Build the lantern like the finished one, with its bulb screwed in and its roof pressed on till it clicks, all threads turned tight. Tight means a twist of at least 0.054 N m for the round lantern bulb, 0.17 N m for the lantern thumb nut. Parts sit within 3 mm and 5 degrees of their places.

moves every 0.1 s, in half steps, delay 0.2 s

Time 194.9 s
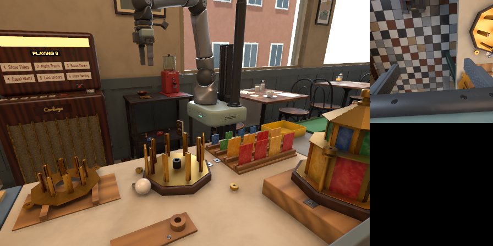C518 R458501460500600500544500410110e514429530

hold
B505500500
B518500500
B534500500
B546500500
B549500500
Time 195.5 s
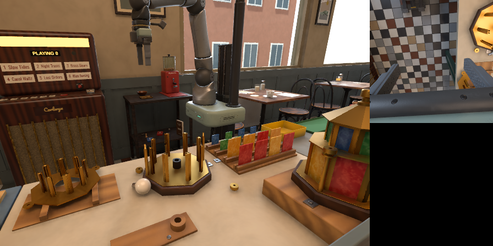C518 R453500458499600500544500410110e511429529

B544500500
B533500500
B516500500
B503500505
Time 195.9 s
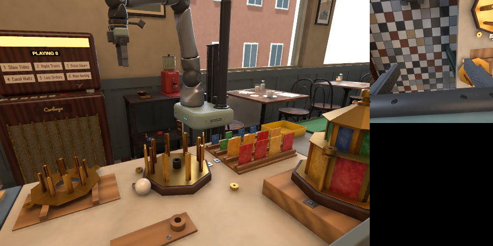C518 R435501449500600500544500410110e492429520

B498500515
B498500527
B499500539
B500500551
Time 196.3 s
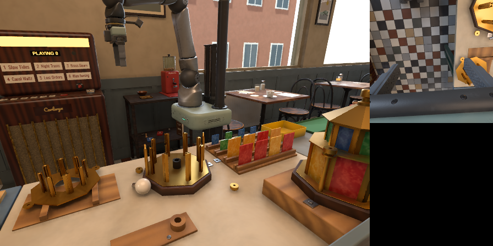C518 R436501446500600500547500412110e489429518

B501500560
B501500567
B500500571
B500500574
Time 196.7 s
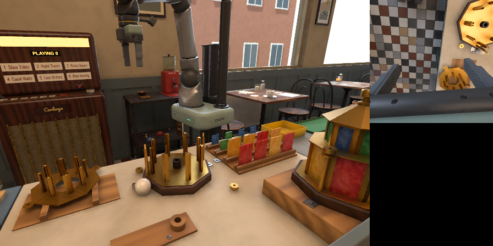C518 R452501435500600500561500420110e493429515

B500500574
B500500571
B500500566
B500500560
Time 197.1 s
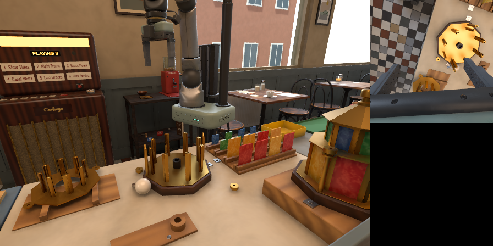C518 R478501424500600500577500436110e500429511

B500500551
B500500540
B500500528
B500500515
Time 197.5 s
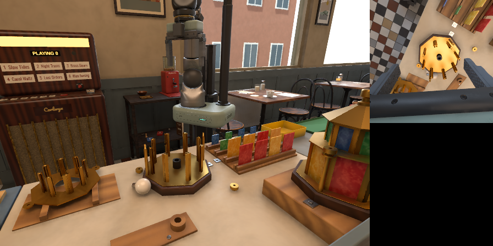C518 R500501420500600500587500451110e506429509

hold
hold
R490512488501494498460 B500500500
R476524472500488494460
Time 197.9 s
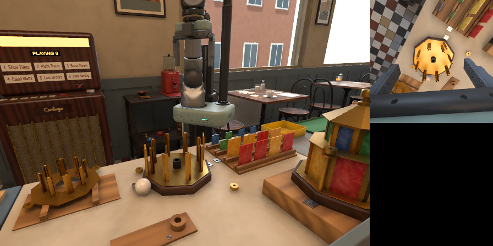C518 R504501419500600500589500454110e508429509

R459542454500476489460
R449552441499466485483
R445560434497460480500
R443560433494454476500
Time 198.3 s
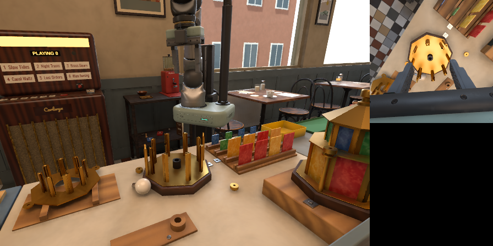C518 R498507412506600500594495467054e506431502

R443560435492450476500
R443560433489448477500
R443560433485450476500
R443558435484450475500
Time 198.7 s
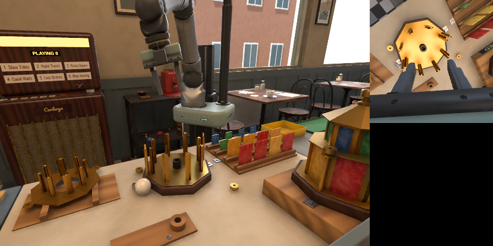C518 R485521397523597502597477502054e496441483

R443558433484452475500
R443560433481454476500
R445564435480458478500
R450570439480464480500
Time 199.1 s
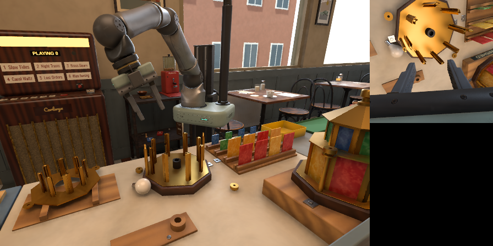C518 R473534382541591503583462541054e479459466

R459584449484474486500
R467594463490484492500
R478598477495494496500
R490598488
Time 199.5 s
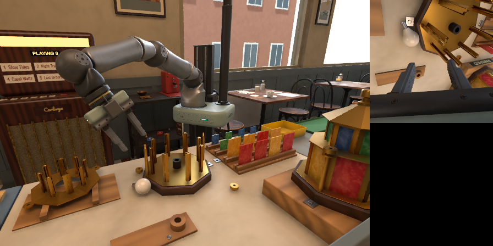C518 R462551370552585503565459564054e467490453

R498576495
R499550496
R500524500
hold
